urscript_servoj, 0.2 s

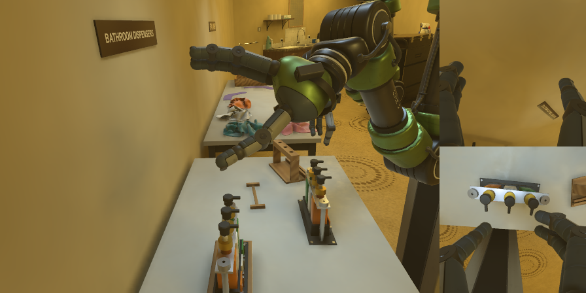R joints -30 -21 143 37 -104 124, 255 -50 312, 2 -2 -100, 19 -98 3, 59, tips 0 -39 145, 12 38 146, -12 38 146. L joints 35 3 141 -11 -86 -46, 512 495 559, 96 28 -8, -25 64 -73, 126, tips 0 75 145, 12 -74 147, -12 -74 147. Torso joints 827. Base. Camera 461 867 653, 12 -92 -37, -99 -10 -7
servoj([-0.5245, -0.3623, 2.5010, 0.6454, -1.8100, 2.1664]) # right
rq_move(135) # right
set_thumb([0.000, -0.039, 0.145]) # right
set_index([0.012, 0.038, 0.146]) # right
set_middle([-0.012, 0.038, 0.146]) # right
servoj([0.6131, 0.0437, 2.4657, -0.1869, -1.5081, -0.8065]) # left
rq_move(0) # left
set_thumb([0.000, 0.075, 0.145]) # left
set_index([0.012, -0.074, 0.147]) # left
set_middle([-0.012, -0.074, 0.147]) # left
set_torso([0.827])
set_base([0.000, 0.000, 0.0000])

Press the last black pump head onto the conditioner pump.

halt
